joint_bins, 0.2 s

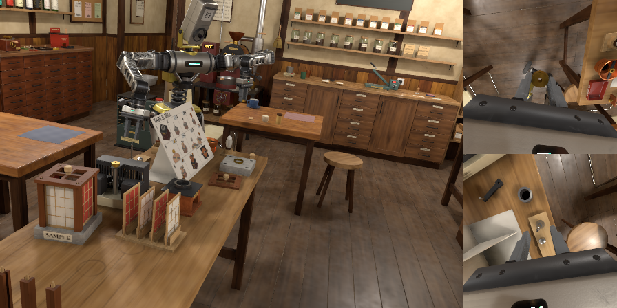R joints 98 54 -120 50 -83 66 -126, 546 -551 148, 14 -22 -97, -84 -54 0, 40. L joints 113 56 -105 127 -77 86 -92, 344 200 243, 0 0 -100, 34 -94 0, 32. Torso joints 447. Base. Camera 2044 -1188 663, -74 59 -33, 59 80 11

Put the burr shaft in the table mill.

122 124 129 121 130 125 126 93 128 128 128 128 128 128 128 51 128 128 128 128
